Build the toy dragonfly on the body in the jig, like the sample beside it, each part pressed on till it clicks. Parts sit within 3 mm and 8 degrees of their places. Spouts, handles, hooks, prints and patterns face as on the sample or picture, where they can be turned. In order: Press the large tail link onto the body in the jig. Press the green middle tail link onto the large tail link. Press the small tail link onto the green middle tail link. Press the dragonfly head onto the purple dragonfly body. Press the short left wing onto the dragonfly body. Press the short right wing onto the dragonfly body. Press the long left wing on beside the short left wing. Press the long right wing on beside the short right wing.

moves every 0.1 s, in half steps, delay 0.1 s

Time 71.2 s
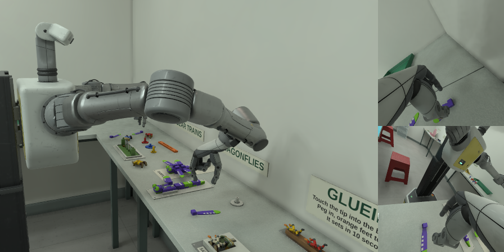C514 R518600483500600500406500533028t514520634i516581635m507547580r489544571e491523419 L428618733500600500560500420026t514478634i517420636m506453581r489456571e367557669

hold
L498516498t500499500i500502500
L498534498t501495500i500505500
L498542498i500506500
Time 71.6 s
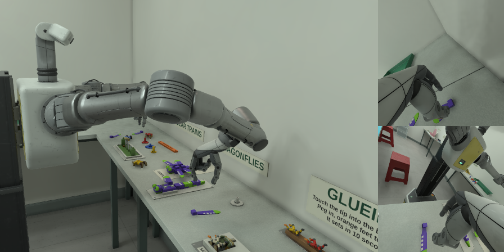C514 R518600483500600500406500533028t514520634i516581635m507547580r489544571e491523419 L428621733500600500560500420025t514478634i517421636m506453581r489456571e368558669

L498538498t501495500i500506500
L498530498t501496500i500506500
L498520498t501496500i500506500
Lt501496500i500506500
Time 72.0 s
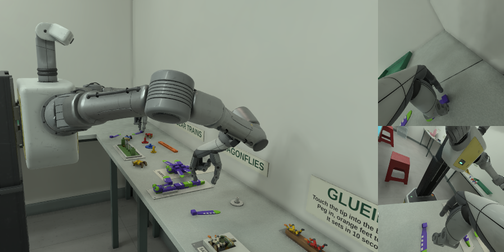C514 R518600483500600500406500533028t514520634i516581635m507547580r489544571e491523419 L428628733500600500560500420016t515473634i517427636m506453580r489456571e368561669

L498500498t501496500i500506500
Lt501496500i500507500
Lt500496500i500507500
Lt500496500
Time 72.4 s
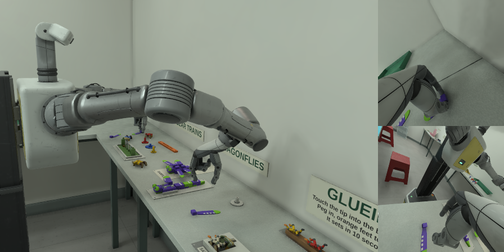C514 R518600483500600500406500533028t514520634i516581635m507547580r489544571e491523419 L428629733500600500560500420008t515468634i517435636m506453581r489456571e369562669

Lt501485496i503516494m500500498r500500499
Lt503469487i506531484m500500496r500500497
Lt506457478i509541474
Lt505458478i508540475m500500496r500500497
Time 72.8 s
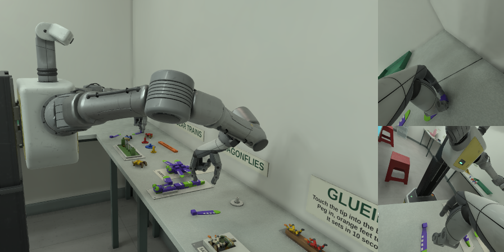C514 R518600483500600500406500533028t514520634i516581635m507547580r489544571e491523419 L428629733500600500560500420005t516467634i518438635m507453578r489456570e369562669

Lt505457478i508540475m500500497r500500497
L498494498t505458478m500500497r500500497
L498476498t505459479i509543474m500500497r500500497
L499452494t505460480m500500497r500499497
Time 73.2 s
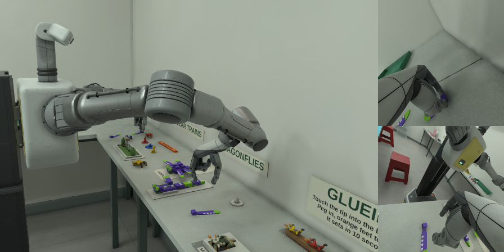C514 R518600483500600500406500533028t514520634i516581635m507547580r489544571e491523419 L428629733500600500560500420003t516464633i517437636m507453575r489456566e369562669

L504428474500494500500t505460480m500500497r500499497
L514416447500490500500t505460480m500500497r500499497
R498498498 L525426415500484500500t505460480m500500497r500499497
L532446392500478500500t505460480m500499497
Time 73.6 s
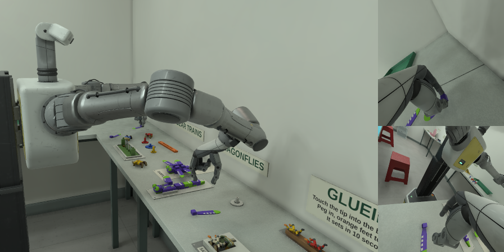C514 R518600483500600500406500533028t514520634i516581635m507547580r489544571e491523419 L430616728500600500562500422004t516464633i517436636m507453571r489455563e367555670

L536470378498476500500t505460480r500499499e533476497
L537484374498476502500t505460480r500499499e547460495
Re503496507 L535490372498474502500t505460480m500499499e554456492
Re503494507 L535492372498474502500t505460480e561458487
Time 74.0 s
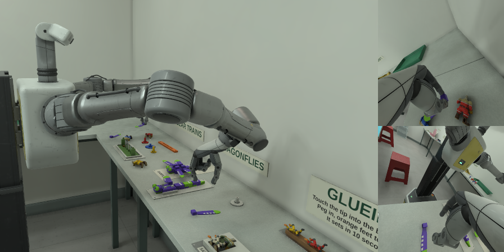C514 R518600483500600500406500533028t514520634i516581635m507547580r489544571e491523419 L438609702501600502575501434004t516464633i517436636m507452568r489454560e373547669

L537492372496474501500t505460480e569458482
L537492372496476501500t505460480e572456478
L537492372496474499500t505460480e577452473
L537492372498474500500t505460480e580452467
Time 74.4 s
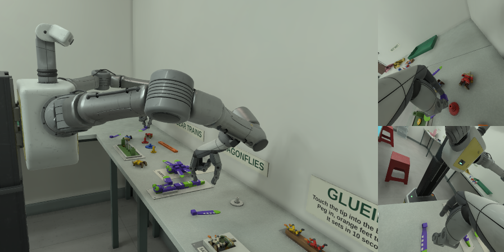C514 R519600483500600500406500533028t514520634i516581635m507547580r489544571e491522419 L445607675500600501586500448004t516464633i517436636m507451568r489453560e386537665

L535494372498474502500t504460480e585456460
L537494372496476501500t504460480e584452454
L537494372496474499500t504460480e585448446
L535496372498474500500t504460480e583458441
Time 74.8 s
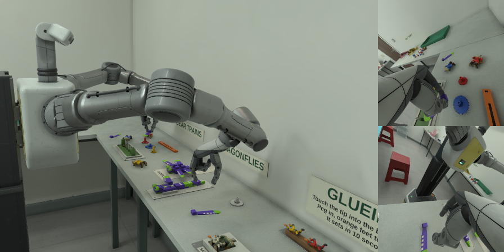C514 R519600483500600500406500533028t514520634i516581635m507547580r489544571e491522419 L453606649500600501593500464004t516464633i517436636m507451568r489453560e402527656

L535498372498474500500t504460480e577486447
L537502374498474500500t504460480e572514452
L537504374496474499500t504460480e567524453
L535504374496476499500t504460480e566522449
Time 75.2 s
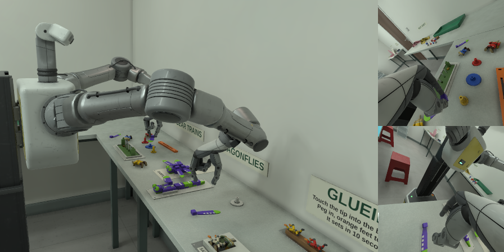C514 R519600483500600500406500533028t514520634i516581635m507547580r489544571e491523419 L461606623500600501598500482004t516464633i517436636m507451568r489453560e417526646

L535504372498476500500t504460480
L535504372498474498500t504460480
L535504372498474498500t504460480
L535504372498474500500t504460480
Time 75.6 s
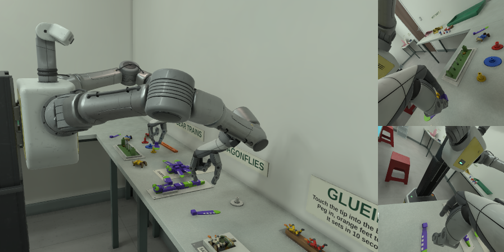C514 R519601483500600500406500533028t514520634i516581635m507547580r489544571e491523419 L468607597500600501600500500004t516464633i517436636m507451568r489453560e429530634

L537504372498474500500t504460480
L537506372498474498500t504460480
L535506372496476497500t504460480
L535504372496476497500t504460480
